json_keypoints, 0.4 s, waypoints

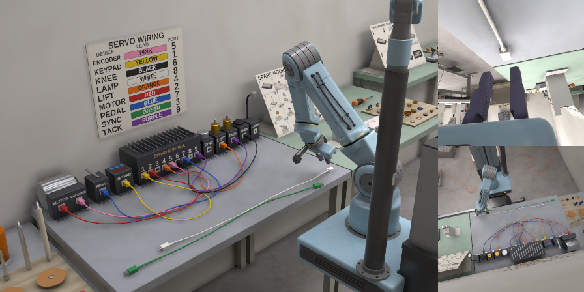R 425 -217 867, -1 -50 -87, 100 -4 1, 25. Base. Camera -606 1180 1705, 69 -59 -41, -66 -75 -3
{"arm": {"points": [426.4, -157.4, 970.7, 402.6, -216.6, 866.6, 447.4, -218.3, 867.0]}, "base": [0.0, 0.0, 0.000]}

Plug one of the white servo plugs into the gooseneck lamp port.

{"arm": {"points": [427.3, -189.3, 922.2, 402.3, -248.3, 818.3, 447.0, -250.8, 818.6]}, "base": [0.0, 0.1, 0.000]}
